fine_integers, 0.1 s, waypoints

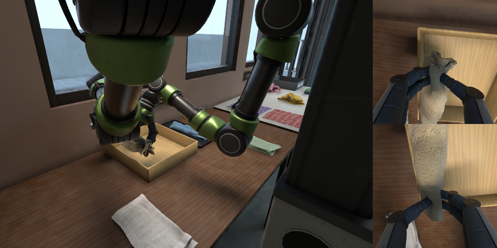R 478 -87 132, 0 1 -100, -3 -100 -1, 11, tips 0 -13 143, 12 14 146, -12 15 146. L 641 -90 131, 0 0 -100, -3 -100 0, 9, tips 0 14 143, 12 -12 146, -12 -11 145. Base. Camera -102 370 546, 58 -71 -41, -76 -64 4
47789,-8695,13235,-31326,495,-53,1059,0,-1300,14332,1151,1423,14604,-1152,1515,14578,64131,-9028,13095,-31410,397,71,890,0,1428,14332,1152,-1197,14550,-1152,-1146,14527,0,0,0

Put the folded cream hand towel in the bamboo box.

47896,-12374,11900,-31358,1022,-155,37,0,1143,13009,1152,-765,13623,-1152,-550,13633,64306,-12787,11759,-31350,1095,-108,0,0,-1009,12988,1151,902,13515,-1151,839,13582,1,-59,0
